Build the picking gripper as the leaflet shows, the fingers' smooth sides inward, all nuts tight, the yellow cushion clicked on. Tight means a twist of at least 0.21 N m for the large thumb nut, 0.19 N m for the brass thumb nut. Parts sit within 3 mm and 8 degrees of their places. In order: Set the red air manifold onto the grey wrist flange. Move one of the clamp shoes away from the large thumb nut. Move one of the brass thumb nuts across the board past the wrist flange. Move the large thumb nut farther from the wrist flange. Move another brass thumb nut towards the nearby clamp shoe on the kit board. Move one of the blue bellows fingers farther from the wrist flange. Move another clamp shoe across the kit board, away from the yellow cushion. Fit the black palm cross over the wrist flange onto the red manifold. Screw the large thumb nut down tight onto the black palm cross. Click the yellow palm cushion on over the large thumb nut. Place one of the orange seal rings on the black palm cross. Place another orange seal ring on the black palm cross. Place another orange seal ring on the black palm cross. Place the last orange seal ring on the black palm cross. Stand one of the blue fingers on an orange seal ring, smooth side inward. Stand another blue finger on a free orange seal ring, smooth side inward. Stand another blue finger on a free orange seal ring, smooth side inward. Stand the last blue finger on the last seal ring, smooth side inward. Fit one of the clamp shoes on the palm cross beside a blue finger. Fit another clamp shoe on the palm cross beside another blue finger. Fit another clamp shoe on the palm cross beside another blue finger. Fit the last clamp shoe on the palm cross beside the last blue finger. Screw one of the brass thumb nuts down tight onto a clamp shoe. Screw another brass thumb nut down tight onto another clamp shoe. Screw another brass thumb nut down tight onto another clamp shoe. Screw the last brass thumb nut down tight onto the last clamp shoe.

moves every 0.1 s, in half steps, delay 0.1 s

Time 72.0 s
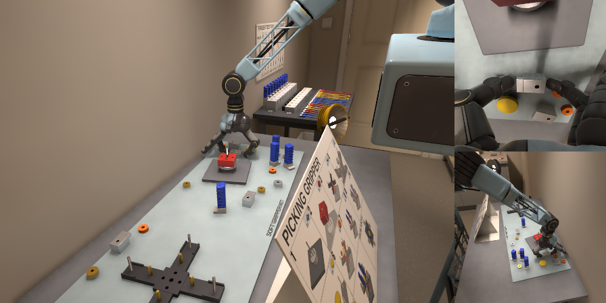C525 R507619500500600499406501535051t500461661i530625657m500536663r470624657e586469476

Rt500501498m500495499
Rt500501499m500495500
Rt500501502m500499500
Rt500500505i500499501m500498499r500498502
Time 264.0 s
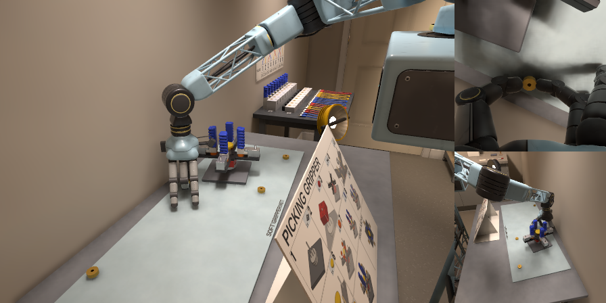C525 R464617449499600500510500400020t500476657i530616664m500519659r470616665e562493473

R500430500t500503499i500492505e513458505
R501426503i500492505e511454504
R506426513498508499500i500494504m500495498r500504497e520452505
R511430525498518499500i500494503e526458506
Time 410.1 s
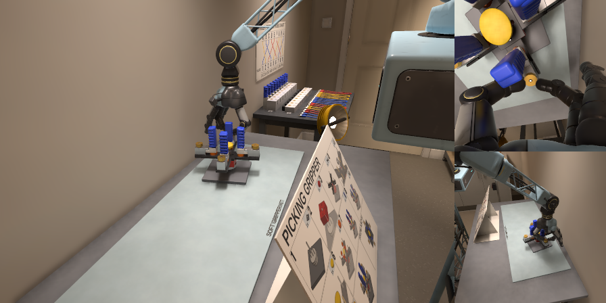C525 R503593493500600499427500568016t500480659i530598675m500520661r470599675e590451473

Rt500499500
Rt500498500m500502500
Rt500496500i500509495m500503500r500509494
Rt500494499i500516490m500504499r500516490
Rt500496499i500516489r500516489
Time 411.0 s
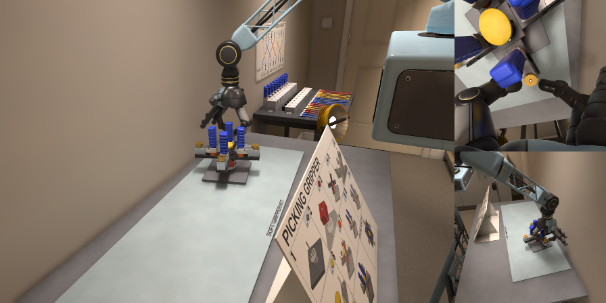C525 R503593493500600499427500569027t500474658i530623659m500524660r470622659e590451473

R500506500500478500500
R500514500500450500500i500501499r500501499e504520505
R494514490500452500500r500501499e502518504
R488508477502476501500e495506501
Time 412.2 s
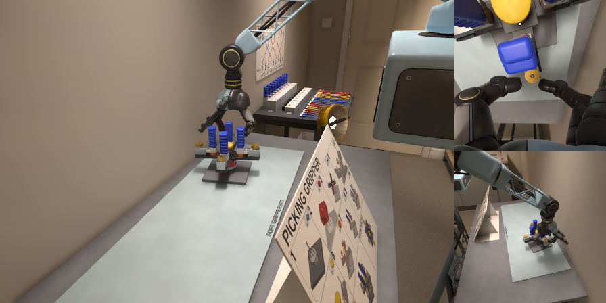C525 R505596496500600500412500547027t500474658i530625657m500524660r470624657e593455474

R483500450501500498500m500501500e480486498
R513498463e507488497
R534500502e529496499
R539500537e535506500
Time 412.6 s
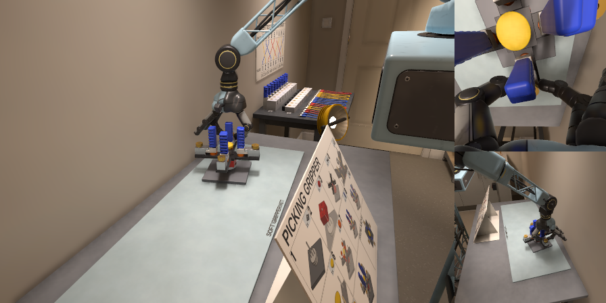C525 R503596489500600500412500547028t500473658i530625657m500525660r470624657e589453473

R519502551
R494502538m500493499
R468500499m500496500
R461500463m500498500
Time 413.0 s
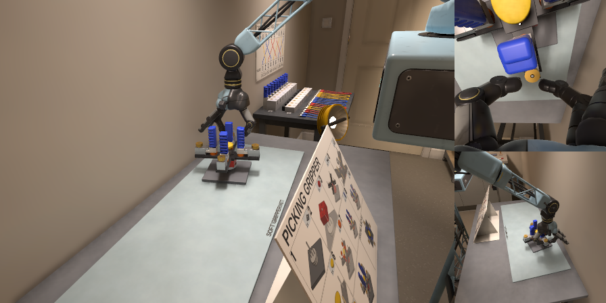C525 R504596496500600500412500547027t500474658i530625657m500524660r470624657e592455473

R483500450m500501500e485488498
R511498462m500501500e511488497
R534500502e529496499
R538500539e535506500
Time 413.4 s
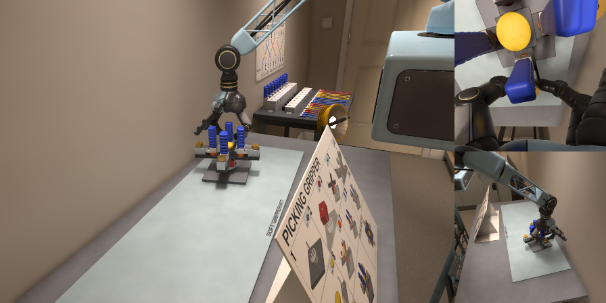C525 R503596489500600500412500547028t500473658i530625657m500525660r470624657e589453473

R519502551e520516502
R494504538m500494498e493514503
R469500500m500496499e473506502
R461498463m500499500e469496500
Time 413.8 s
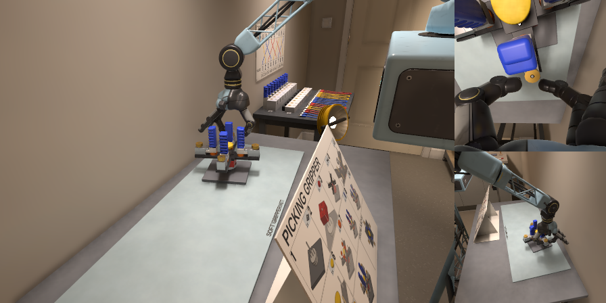C525 R504596496500600500412500547027t500474658i530625657m500524660r470624657e592455474

R483498450e485488498
R511500462m500501500
R532500501
R539500537
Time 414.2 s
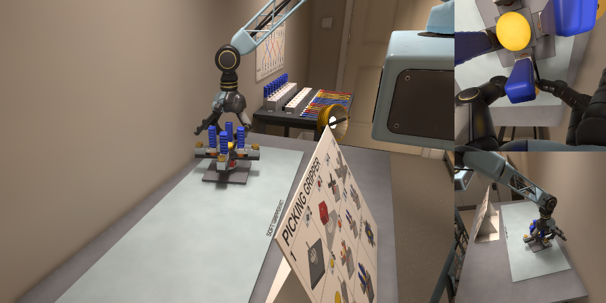C525 R503596489500600500412500547027t500473658i530625657m500524660r470624657e589453473

R520500552m500498500e520514502
R494502538m500494499e500522504
R469502500
R461500463
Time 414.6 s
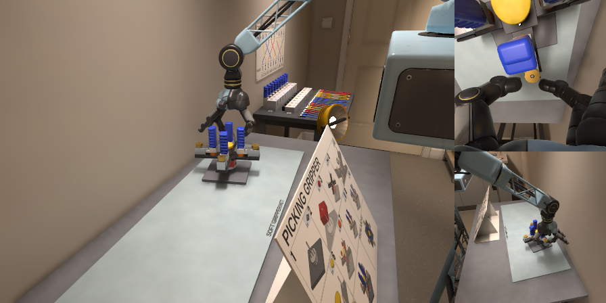C525 R504596496500600500412500547027t500474658i530625657m500524660r470624657e592455474

R485498451
R510498464m500501500e507486497
R531500500t500503499e529496499
R539500537e537510501
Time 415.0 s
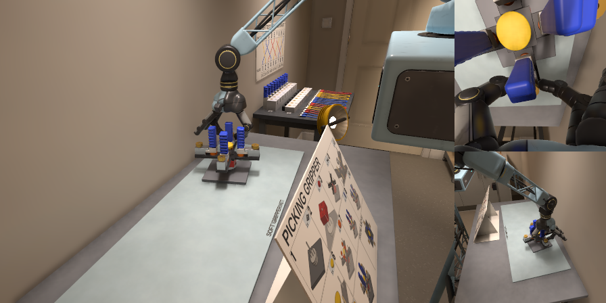C525 R503596489500600500412500547028t500473658i530625657m500525660r470624657e589453473

R520502552e520514502
R493504540m500494499
R468502499m500496499
R461498463m500498500
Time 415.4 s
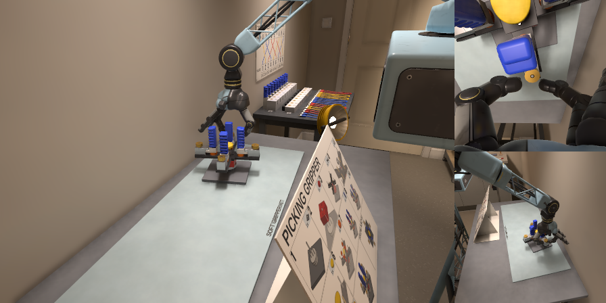C525 R504596496500600500412500547027t500474658i530625657m500524660r470624657e592455474

R485498451m500499500e488486497
R510498464m500501500e511488497
R531500500e529496499
R539500537e533502499
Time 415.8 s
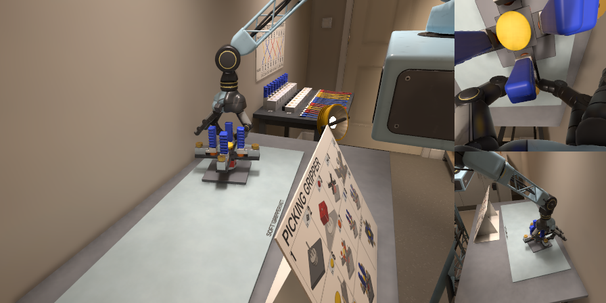C525 R503596489500600500412500547028t500473658i530625657m500525660r470624657e589453473

R521500550m500497499e518512501
R494502538m500493498e493514503
R469500500m500492497e477508503
R461500463m500497499e469498500
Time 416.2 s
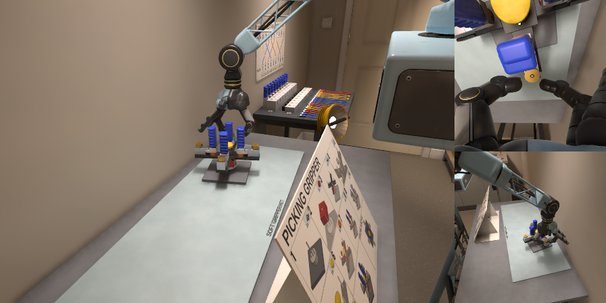C525 R504596496500600500412500547028t500474658i530625657m500525660r470624657e592455473

R480496460
R502494485m500501500
R514496504m500501501
R510498506
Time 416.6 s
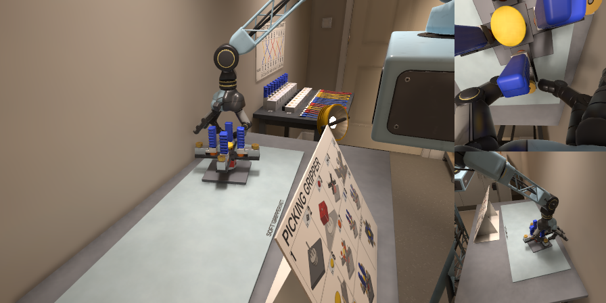C525 R502596491501600500412500547026t500474658i530625657m500523660r470624657e588453473

hold
hold
R493500491
R491500483
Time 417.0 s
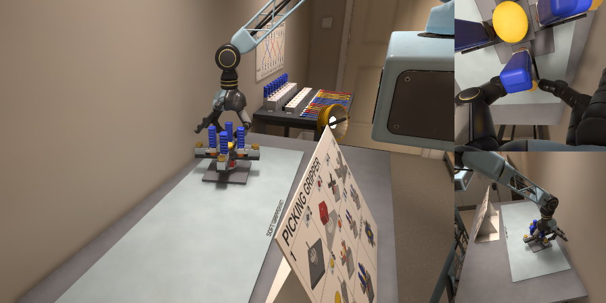C525 R502595492500600500412500547027t500474658i530625657m500524660r470624657e589453473

R500502481
R517504491
R531504518e528504500
R531502546e531514502
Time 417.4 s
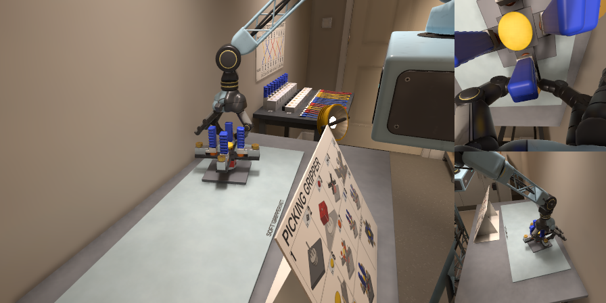C525 R503596489500600500412500547028t500474658i530625657m500525661r470624657e589452473

R512502549m500497499
R485504529m500495498
R463500487m500497499
R466498456m500499500e472494500
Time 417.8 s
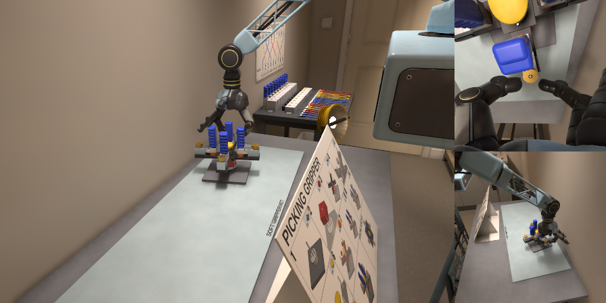C525 R503596496500600500412500547026t500474658i530625657m500524660r470624657e591455474

R491498453
R516500473m500501500
R532500512m500501500
R534500541e532510501
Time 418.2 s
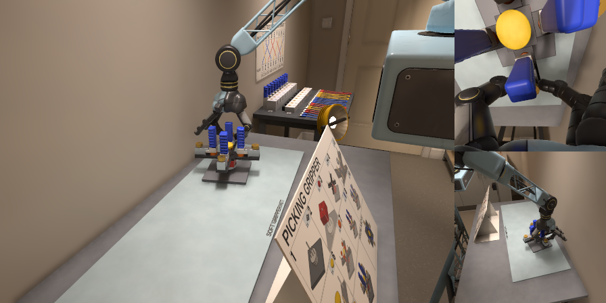C525 R503596489500600500412500547029t500473658i530625657m500525660r470624657e589453473

R514500548m500497499
R485502529m500494498
R465498488m500494498
R466498456m500498500
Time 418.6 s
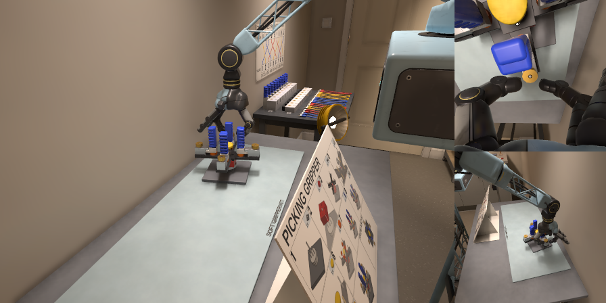C525 R503596496500600500412500547027t500474658i530625657m500524660r470624657e591455474

R492498451e492488498
R517500471m500501500
R533500510m500501500
R533500543
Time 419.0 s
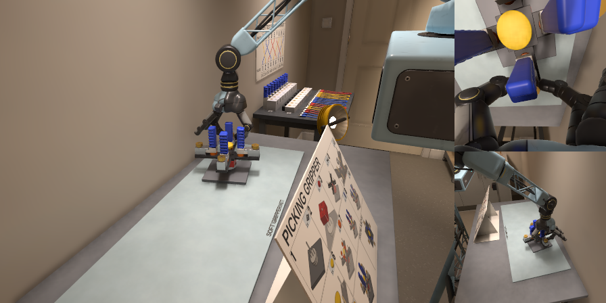C525 R503596489500600500412500547029t500473658i530625657m500526661r470624657e589453473

R511500548m500496499e512516503
R485502529m500493498
R468500488
R467500457m500499499e472492500
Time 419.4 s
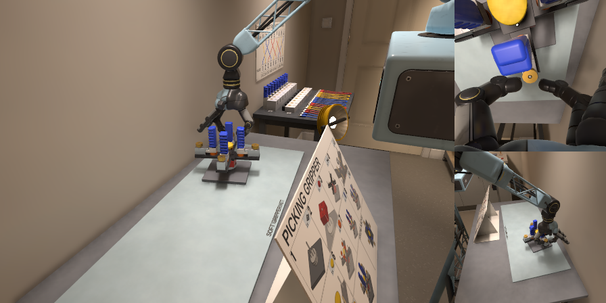C525 R503596496500600500412500547026t500474658i530625657m500524660r470624657e591455474

R491498453e492488498
R516498473m500501500
R532500512
R534500541
